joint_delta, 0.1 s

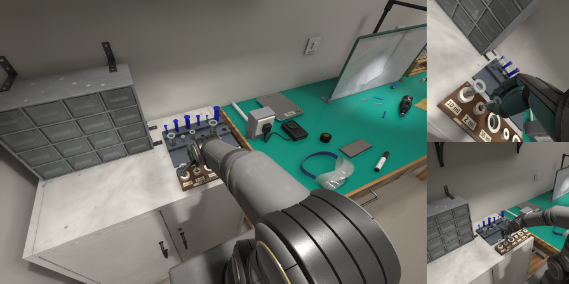R joints 16 -16 17 140 3 15 -1, 414 12 78, 6 -5 -100, 100 -1 6, 5, tips 13 28 104, 20 46 105, 5 47 105. Torso joints 537. Base. Head -24 46. Camera 13 126 603, 63 -28 -72, -41 -91 0

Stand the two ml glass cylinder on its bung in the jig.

R509512511507492480509495t500505499i499498499m501498499
